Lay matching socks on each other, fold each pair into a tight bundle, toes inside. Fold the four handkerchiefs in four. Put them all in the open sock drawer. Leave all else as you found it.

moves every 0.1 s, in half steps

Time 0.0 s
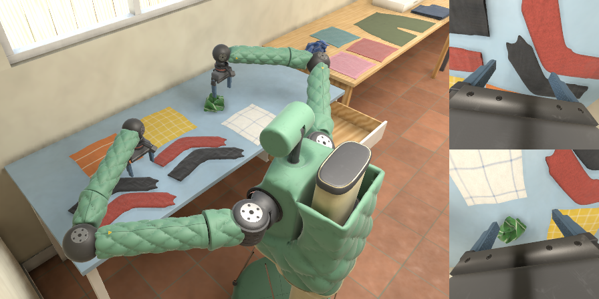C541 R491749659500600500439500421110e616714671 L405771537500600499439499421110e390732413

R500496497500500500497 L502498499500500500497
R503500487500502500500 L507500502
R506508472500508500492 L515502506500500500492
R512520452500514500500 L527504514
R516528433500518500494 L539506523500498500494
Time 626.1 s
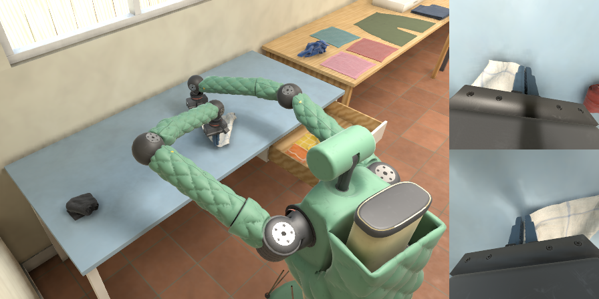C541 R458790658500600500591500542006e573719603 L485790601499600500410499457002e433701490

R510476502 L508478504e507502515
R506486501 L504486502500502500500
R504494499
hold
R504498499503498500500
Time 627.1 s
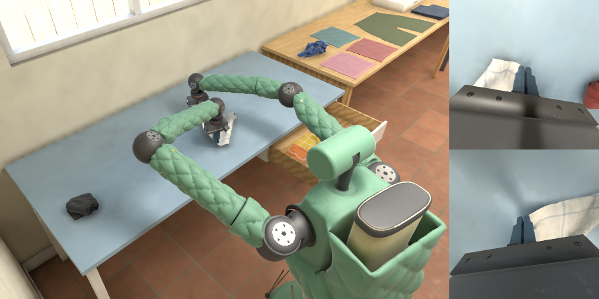C541 R459788658500600500591500542002e574717603 L485788602500600500409500458002e434700490

R518474506500506500500 L507474505500506500500
R527458511501510502500 L509460508500510500500
R534450516501514502500 L509450508500514500500
R537444517500516500500 L509446508500516500500e510494512
R537446517500516500500 L506444508500516500500e512490511
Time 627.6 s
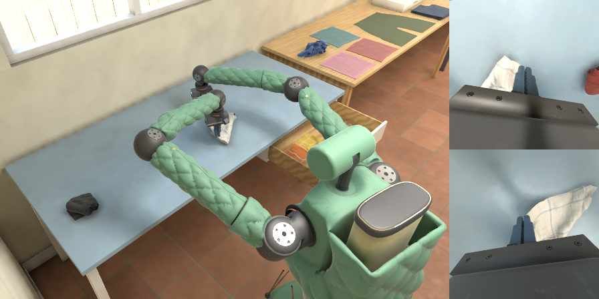C541 R466777662500600500595500532002e580711605 L487777604500600500405500468002e435697490

R535444518500514500500 L502446506500514500500
R535446518500514500500 L501446507500514500500
R535446518500516500500 L499446506500516500500
R534448516500520500500 L497450505500520500500
R533450515500522500500 L491452505501522502500e506498511
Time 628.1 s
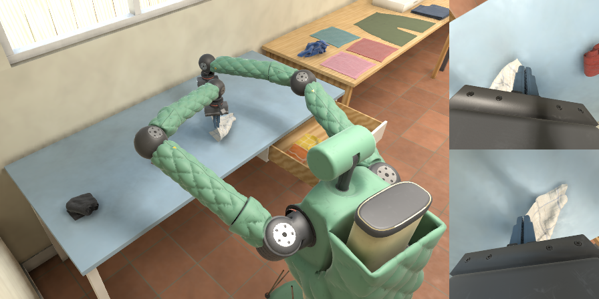C541 R473765666500600500598500519002e587703606 L486765605500600500402500481002e436694489

R530454515500526500500 L485454507501526502500e506500511
R530454515500528500500 L478454510498526501500e506504513
R530456515500528500500 L470454514500528500500e504510515
R528454516500526500500 L467454516500528500500
R528454516500526500500 L463454517500526500500
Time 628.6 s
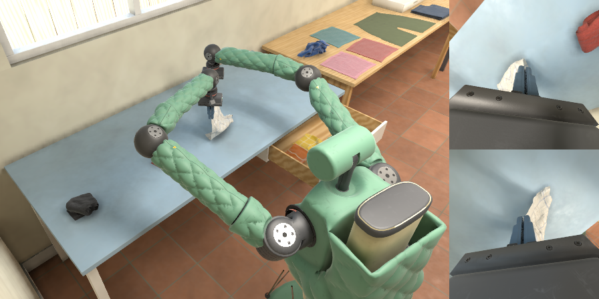C541 R480753671500600500600500493002e591698606 L478753609500600500400500507002e437692489

R528454513500528500500 L459454520500526500500
R530456512500528500500 L459458520501528502500
R529458510500528500500 L462458523501528502500
R526460510500528500500e484502493 L465460523500528503500e514506530
R525462508501528502500e487500493 L466462528500528503500e518504535
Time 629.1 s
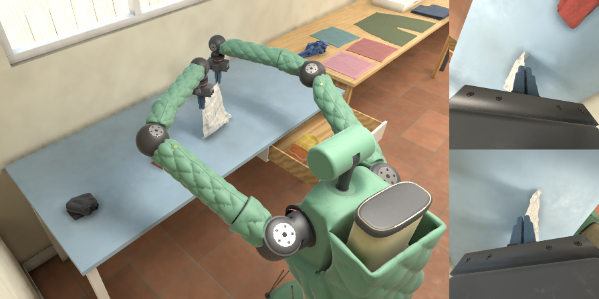C541 R487743674500600500595500469002e595692605 L467743615500600500405500531002e438692491

R526462507503526503500e495498497 L468462531503526503500e519506536
R528460506501526504500 L468462534504526505500e520510541
R526462507501526504500 L469460538504526505500e524510545
R526460507504528505500 L467462542502528506500e527510550
R527464504504526505500 L467464542502526506500e529512551
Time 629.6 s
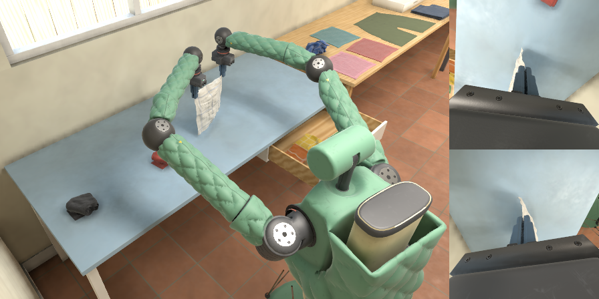C541 R493734676496600503585505447002e602685605 L458734625497600502415496553002e442691497

R525464503504526505500 L471466544505526506500e530512553
R524466504504528505500 L470468542505526506500e531514552
R520472502501528504500 L475472539504526505500e531516552
R517476502501526504500 L475476536504528505500e530518550
R511484501504526505500 L478482533504528505500e528520547
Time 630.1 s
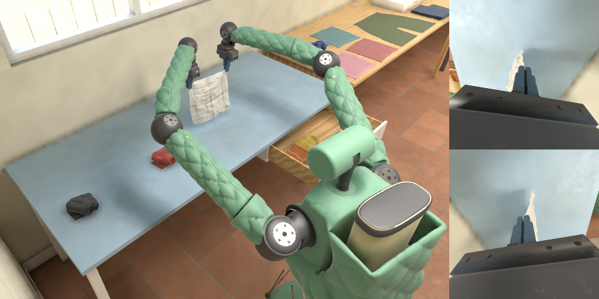C541 R497727677494600506570509429002e608680604 L451727636494600506431491572002e448691505

R507490499505526503500 L477488532505526506500e525520547
R504494499507524505500e492516509 L473494537506524508500e526524548
R503496500508522507500e497528515 L471498541508522507500e527528550
R503500503508518507500 L478502533508518507500
R501500502505514506500 L488502520507512505500
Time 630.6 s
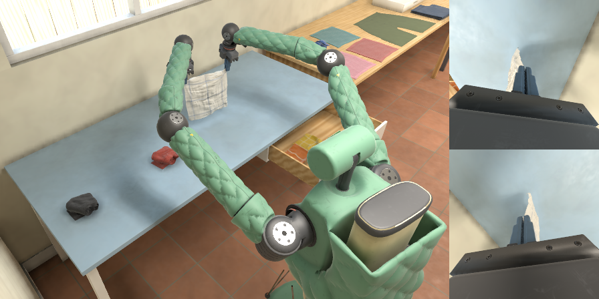C541 R498727678491599514554517418002e613678604 L445727645491599513446484583002e452694511

L497498505505506503500
L500494497
hold
R502498499 L503496497500500500500
hold
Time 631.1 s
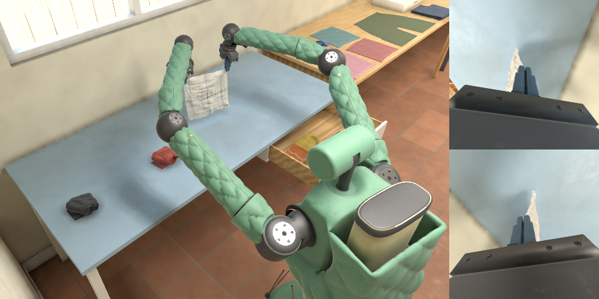C541 R498727678490598514552518417002e613678604 L445727645490598515448482584002e452694511

L502498499
hold
R500496497
R500496497502502499500
R500498497
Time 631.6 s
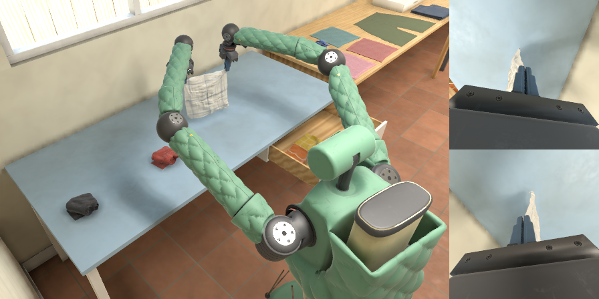C541 R498727678491598515552518416002e613678604 L445727646490598515448483584002e452694511

hold
hold
hold
hold
hold
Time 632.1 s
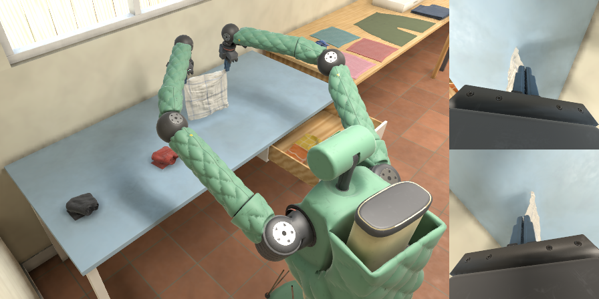C541 R497727678491598515552518416002e613678604 L445727646490598515448483584002e452694511

hold
hold
hold
hold
hold
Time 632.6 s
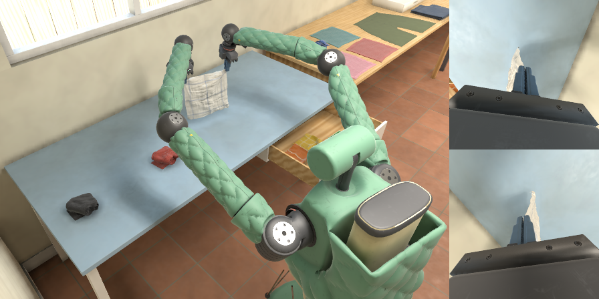C541 R497727678491598515552518416002e613678604 L445727646490598515448483584002e452694511

hold
hold
hold
hold
hold
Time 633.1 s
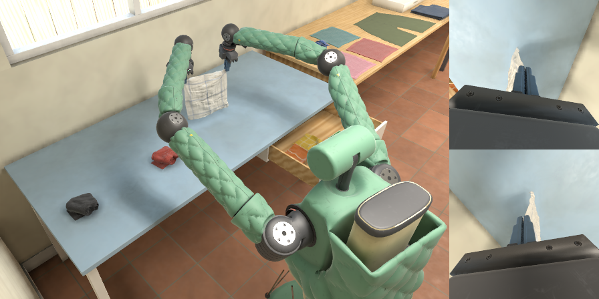C541 R497727678491598515552518416002e613678604 L445727646490598515448483584002e452694511

hold
hold
R503498497 L500500497
R502508496501500502500 L502508496
R502522496503500503500 L503522495503500500500
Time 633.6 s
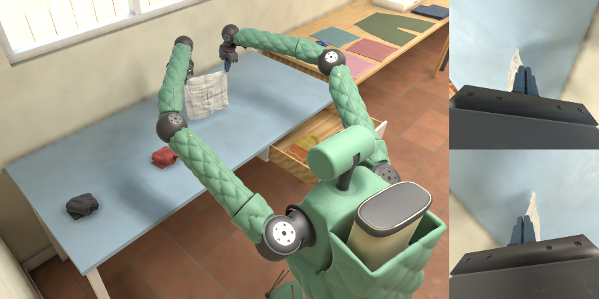C541 R497729678490598516552518416002e613678604 L445728645490598515448482584002e451695511

R505538493504500502500 L507538492504500502500
R508548488505500503500 L507550489505500503500e483528498
R512550480505500503500 L512550480505500503500
R519544472505500503500 L519544472505500503500
R524538466505500503500 L521538465505500503500
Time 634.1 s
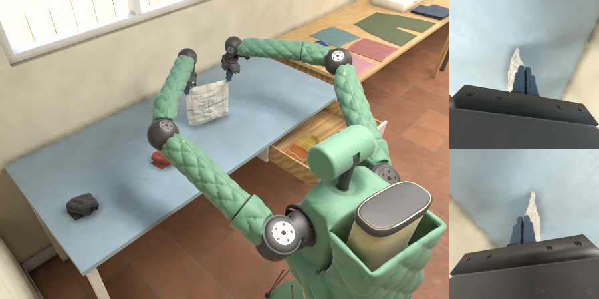C541 R500741674488597520551523417002e621678607 L447741641487597519448477583002e444698505

R524536463505500503500 L524536463505500503500
R525536461503500503500 L524534460504500502500e478516479
R524536460503500503500e524522517 L524536460504500502500e480514478
R525536461504500502500e527534524 L525536461504502502500
R525538461505500503500 L525538461505502503500
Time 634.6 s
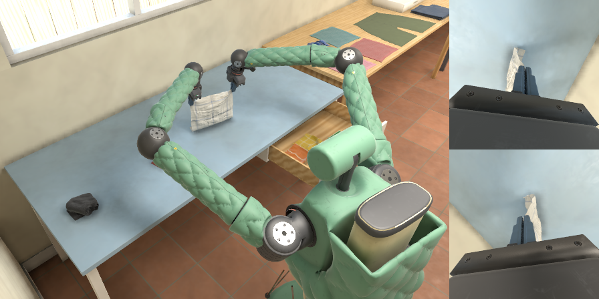C541 R506751664485596524551528418002e633678609 L453751632485596523450472582002e437699494

R524536463505500503500 L525536461505500503500
R525534461505500503500 L524536460505500503500
R524534460505500503500 L524536460505500503500
R524536460505498503500 L524534460505500503500e485518484
R525538461505500503500 L524536460505500503500e486514483
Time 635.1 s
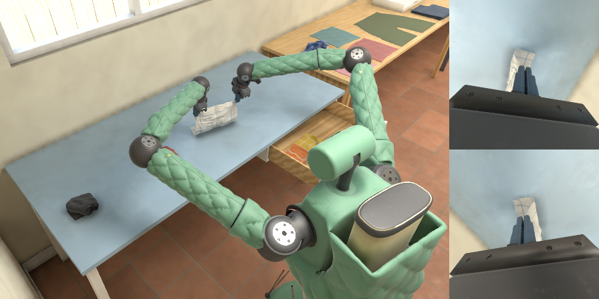C541 R512762655482594529550534420002e641678609 L459761622481594529451466580002e431701486

R525536461505500503500 L525536461507500502500e487514484
R524532463505500503500e517524515 L527534463507500502500
R525534461505500503500e522540524 L524534460505500503500
R525536461505500503500e519536521 L525534461505500503500
R525534461507500505500e513524513 L525534461505500503500
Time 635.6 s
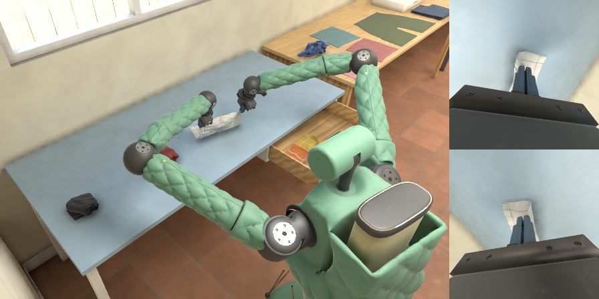C541 R518771645479592534549540422002e649681611 L465771612479592534452460578002e427703479

R525534461507500505500e515530516 L524532460505500503500
R524532460505500503500e519546523 L524532460505500503500
R526534459505500503500e521560529 L524534460505500503500
R526536459507500505500e524564530 L527534460505500503500
R527534460507500505500e523566528 L527532460507500505500
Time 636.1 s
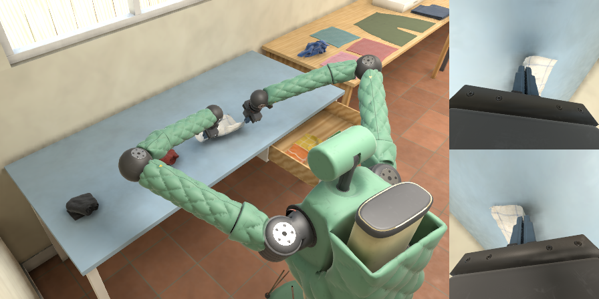C541 R524780635475589539547546425002e658690615 L471780602476589539453454576002e424705473

R527532460507500505500e521568526 L526532459507500505500
R524530460507500505500e520570525 L524532460507500505500
R524534460507500505500e520584528 L526530459508500504500
R520530464505498503500e522616534 L524526466507500502500
R519524469505500503500e525636534 L517522471505500503500
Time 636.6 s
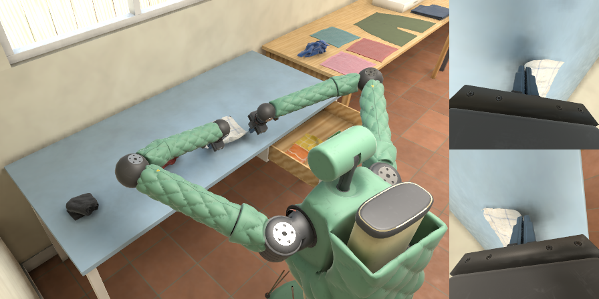C541 R530789625472585544545552428002e666709622 L477788593473585544455448572002e421708469

R518522475507500505500e521636526 L517522473505500503500
R520526471508500504500e519636521 L521524468507500505500
R522530467508500504500e516632513 L522528464507500505500
R517530471e508606507 L517530471
R509526485e503564503 L509528485
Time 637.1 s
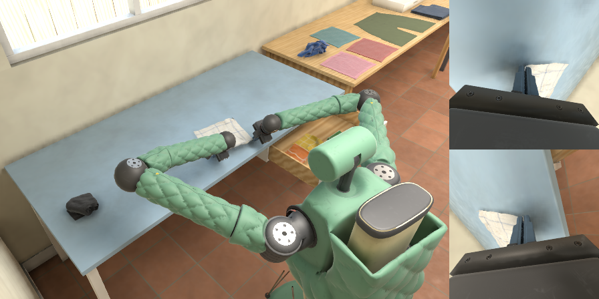C541 R535796619470582548543557430002e672741626 L482796586470582548457443570002e420712467

R502514493501500502500e497534503 L503516495e499510511
Le498508510
L500498497501500502500
R502498499
hold
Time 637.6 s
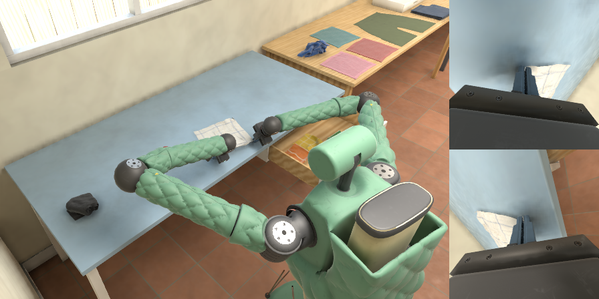C541 R535798618469582549543557430002e672744626 L482797585469582548457443570002e420713468

hold
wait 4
R497494503502500499516 L497494503500500500516
R495492507 L494490505
R495492504500500500500
L500496500
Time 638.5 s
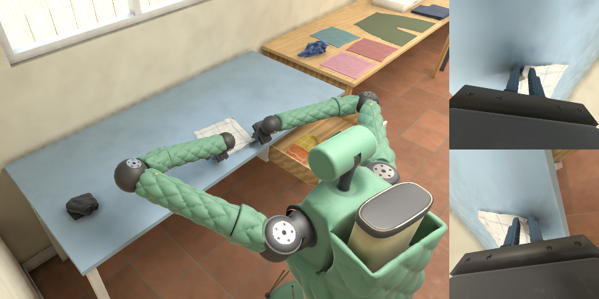C541 R534797619470582549543557431018e672744626 L481796586469582548457443570018e420713468

hold
hold
hold
R507490489 L507490489
R513482482 L512482480
R514466479499500498500 L514466479499500498500
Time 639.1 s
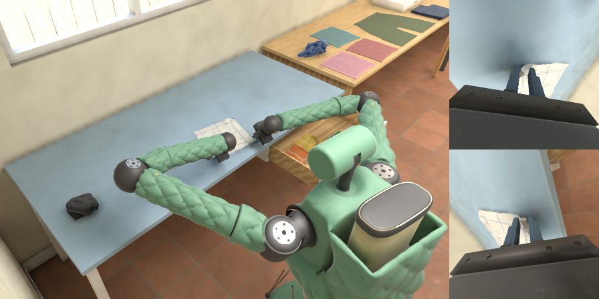C541 R536795617470582549543557430018e673744626 L482794584469582548457443570018e419712467

R507454484495500497504 L509454485493500495504e505478493
R497450500485500491500 L500450500487500490500e508474501
R487454513479500486507 L493454516479500486507e511476514
R478460523475500484500 L487460531475500484500e513482526
R473464530475500484503 L485466538475500484503
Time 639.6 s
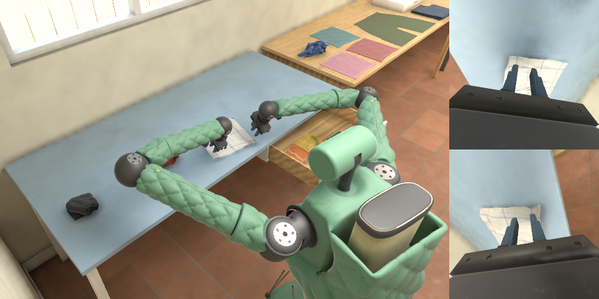C541 R533784620478591535548541422028e669737626 L481784588478591534452460578028e422705467

R471474534476500483500 L483474542477500485500
R468482534477500485500 L481482543477500485500
R464490534479500486500 L482490545477500485500
R462492536479500486504e437500505 L483494549479500486504e521514565
R462494539480500488500e434500504 L480496552480500488500e524514568
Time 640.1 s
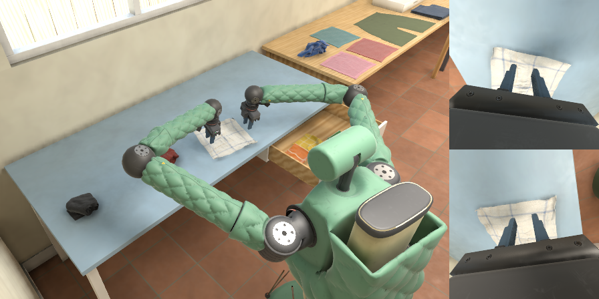C541 R524781630491598515552517416032e656735628 L476781600491599514448483584032e426706478

R462494539481500489500e433504503 L480494552482500491500
R460494540484500490500e432506501 L482494551484500490500
R460494540485500491503 L483496552485500491503
R467496532489500493500 L484496544488500492500
R478496520493500495500 L489496532493500495500
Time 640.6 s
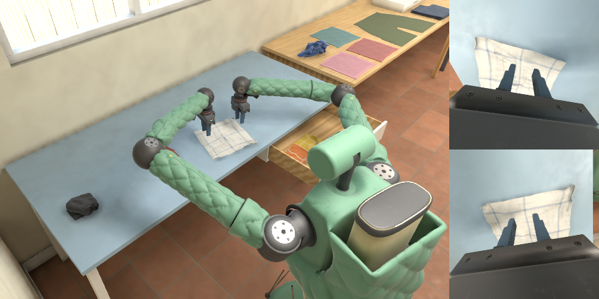C541 R514781640499600501553502415035e642735628 L472780613500600501447499585035e431709492

R489496509497500497500 L494496515496500498500
hold
R502496499500500500500
hold
R499500498
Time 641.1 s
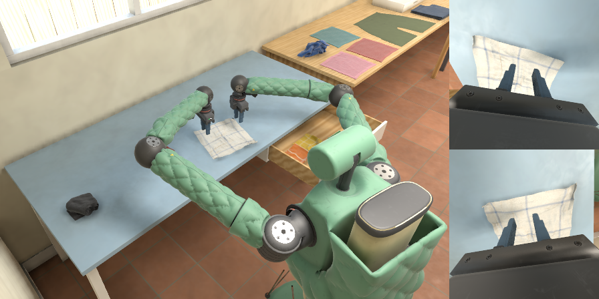C541 R513781640500600500553500415035e639735628 L471780614500600500447500585035e432709494

R500508497 L503508497
R502516496 L506516495
R502528493500498500500 L508530494500498500500
R501536492 L508536491e501524514
R501544492500498500500 L510544490500498500500e501524514
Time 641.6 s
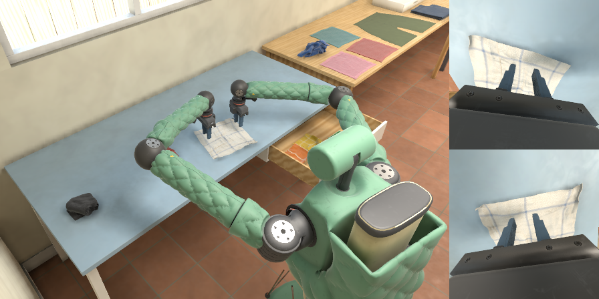C541 R513788639500600500554500416035e640738628 L473787613500600499447500585035e432712494

R502542493 L511542491500498500500e501526514
R502544493500498500500 L509544492500496500500e501532517
R502542496 L506542495e501534517
R502532496500498500500 L503532497e503528516
R500522497 L500524497e504524517
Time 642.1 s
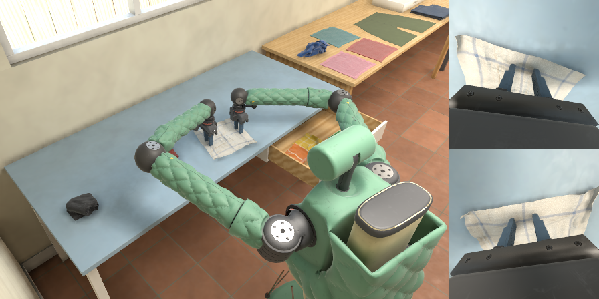C541 R514799639500600500555500417035e640743628 L474798612500600499445500584035e431716495

R500510497 L500510497
hold
L502496499
hold
L502498499
R502502499 L502500499
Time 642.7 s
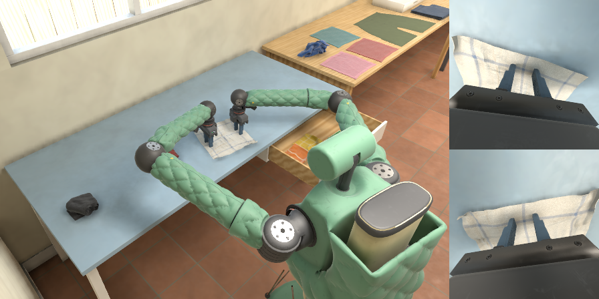C541 R514800638500600500555500417035e640744628 L474799612500600499445500584035e431717496

R502504499 L500502497
R502506499 L500504497
L500506497
R502504499
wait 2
R502504499500500500493 L502504499500500500493
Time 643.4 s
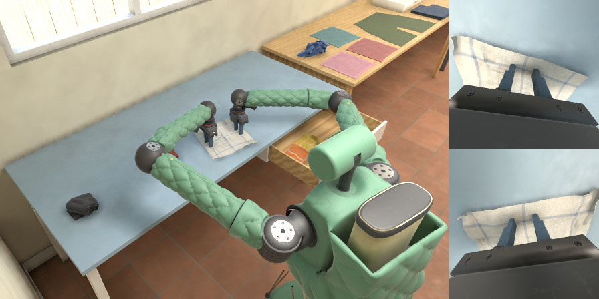C541 R514800638500600500555500417035e640744628 L474800612500600500445500584035e431717496

hold
hold
hold
R502504499500500500495 L500504497500500500496
hold
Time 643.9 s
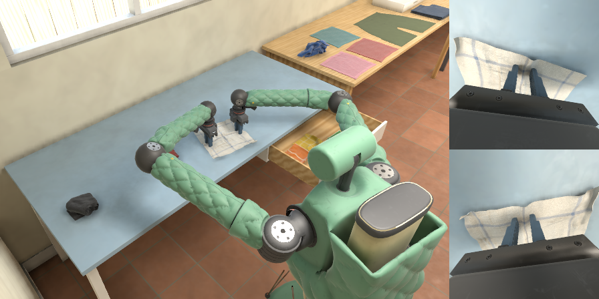C541 R514800638500600500555500417024e640744628 L474800612499600500445500584025e431717496

R500504497500500500495 L499502498500500500494
hold
R502502499500500500495 L502504499500500500495
hold
R502504499500500500493 L500504497500500500493
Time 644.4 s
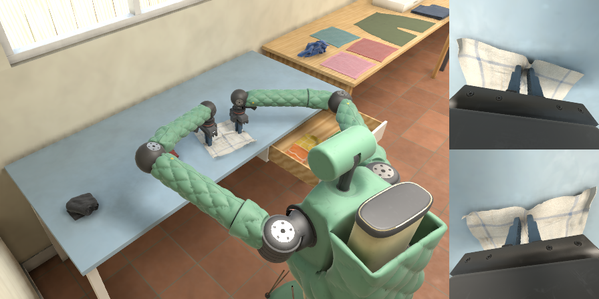C541 R514800638500600500555500417015e640744628 L474800612499600500445500584014e431718496

R502504499500500500493 L500504497500500500493
R502504499500500500495 L500502497500500500495
hold
L502504499
hold
R500502500
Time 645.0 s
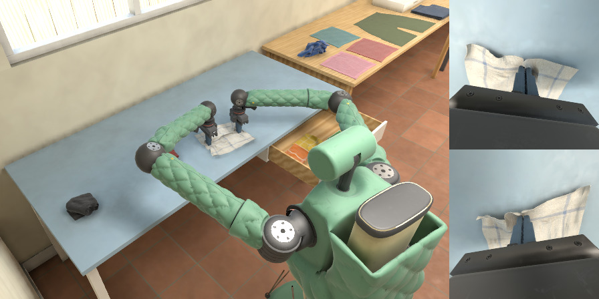C541 R514800638500600500555500417002e640744628 L474800612499600500445500584002e431718496

hold
hold
hold
R500492497 L500492497
R502478499 L499478498502500499500
R500458500501500502500 L500458500
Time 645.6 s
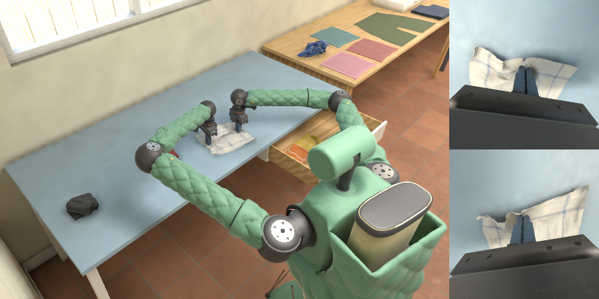C541 R514798639500600500555500417002e640743628 L474798612500600500445500584002e431717495

R500444500 L500444500502498499500
R499438498 L500438500e509484508
R498438501 L497440503e510484510
R495440507 L495440507e511488514
R493444511502498499500 L493442511499498498500e513488516
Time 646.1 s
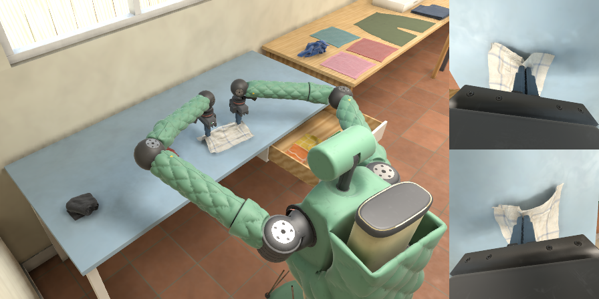C541 R513784640499600500555501417002e639737628 L473784613500600501444500583002e432711494

R490444513 L492446512
R488444517500498500500 L490446513500498500500
R486446521500498500500 L488446517
R483448524 L486448521501496502500
R481456528500496500500 L485456523500496500500e521494529
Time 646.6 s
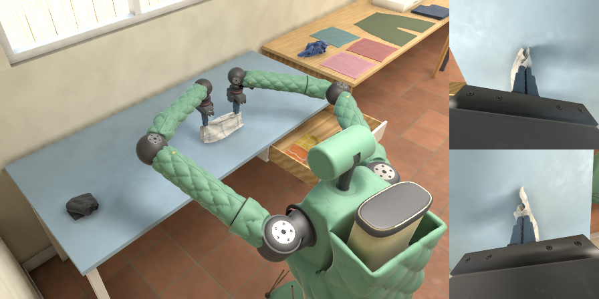C541 R510771645500600500557500418002e634730627 L470771618500600500443500582002e434707496

R479460535500494500500 L483460527500494500500
R476468540501494502500 L480470529500494500500
R474474544503494500500 L478476533501494502500
R474486544502494499500 L478486536501494502500
R477494544500496500500 L479494538e526516548
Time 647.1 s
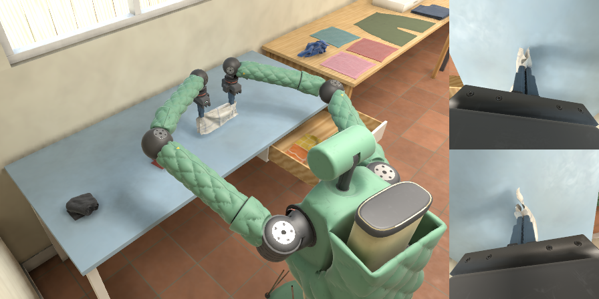C541 R504764655500600500561500421002e625727625 L466764626500600500439500579002e439705501

R481500541501496502500 L484500534500496500500e526518546
R488500530 L487500526e521518539
R496500514 L494500512
hold
hold
